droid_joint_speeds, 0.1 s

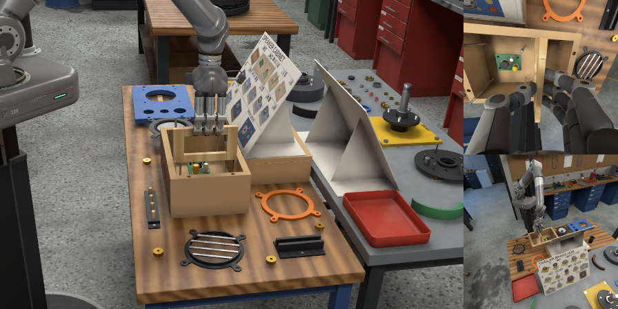R joints -88 44 -37 106 13 51 66, 355 425 1019, 7 -12 -99, 75 -65 13, 6, tips 0 -18 175, 30 12 178, 0 11 178, -30 11 178. Torso joints 917. Base. Camera 1244 -690 1694, -51 72 -47, 80 60 5

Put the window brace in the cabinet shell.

[0.09, 0.16, 0.12, 0.00, 0.16, -0.20, 0.00, 1.00, 0.000, 0.000, 0.000, 0.000, 0.000, 0.000, 0.000, 0.000, 0.000, 0.000, 0.000, 0.000, 0.000, 0.000, 0.000, 0.00]
